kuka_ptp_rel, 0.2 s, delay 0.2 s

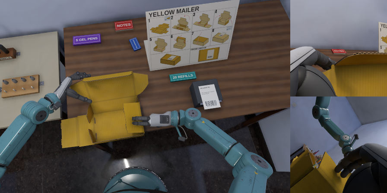R joints 24 44 -50 85 -31 49 56, 402 -109 862, 24 72 -65, 1 67 74, 55, tips 15 12 124, 21 81 125, 4 82 125. L joints 46 39 -55 89 70 -26 46, 564 85 946, 1 -81 -58, -100 1 -4, 96, tips 15 12 123, 21 -102 126, 4 -106 125. Torso joints 349. Base. Camera 209 -88 1736, 33 -7 -94, -17 -99 1

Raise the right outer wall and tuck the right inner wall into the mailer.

R: GRIP(52.0)
L: PTP_REL {A1 -3.05, A2 1.40, A3 2.23, A4 6.11, A5 -5.80, A6 -2.39, A7 5.46}
L: GRIP(95.8)
L: SET_index({index_x 0.0, index_y -1.0, index_z 0.0})
